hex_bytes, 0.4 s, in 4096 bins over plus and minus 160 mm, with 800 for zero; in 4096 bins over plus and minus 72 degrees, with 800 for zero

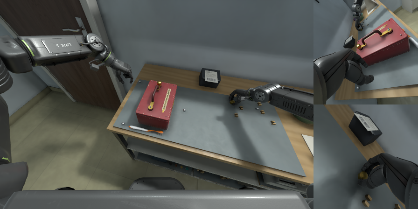R 453 520 427, 0 100 0, 0 0 100, 23, tips 13 22 105, 20 57 105, 5 57 105, -8 34 56, -18 33 50. L -153 382 445, 0 100 0, -100 0 -9, 15, tips 13 -20 104, 13 -59 105, 6 -36 62, -8 -34 55, -18 -33 50. Base. Head 0 52. Camera 1307, 0 79 61, 100 0 0

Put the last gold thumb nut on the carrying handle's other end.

800800800800800800F208018267F87F57EE8038017EB7F9800800800800800800800800800800800800CFC800800800800800800800800800800800800800800800800800800800800
